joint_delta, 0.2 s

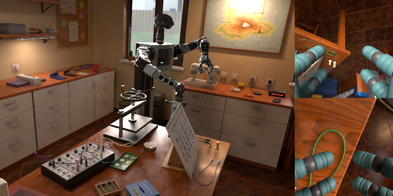R joints 84 53 -113 91 85 -62 -84, 480 -289 868, 0 0 -100, -56 83 0, 20, tips 19 -18 109, 19 18 109, -19 18 109, -19 -18 109. L joints 127 60 -113 128 -80 63 113, 438 136 1146, 32 -30 -90, 68 73 0, 48, tips 19 32 131, 19 -32 131, -19 -32 131, -19 32 131. Torso joints 776. Base. Camera 1348 -1650 1509, -62 73 -30, 75 66 6

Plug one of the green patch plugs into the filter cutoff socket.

R444428496397510548482501t500500500i500500500m500500500r500500500 L499500499499499499500499t500500500i500501501m500500500r500500500 T501 B500500500
